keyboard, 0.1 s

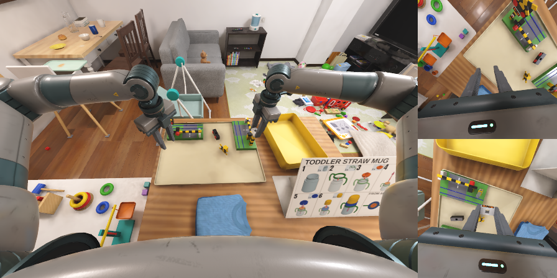R 220 500 424, -1 100 0, 20 0 -98, 39. L -168 457 329, 0 100 0, 56 0 83, 39. Camera 697, 0 80 60, 100 0 0

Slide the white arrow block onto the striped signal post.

R> d5 f1 w8 e2 x39
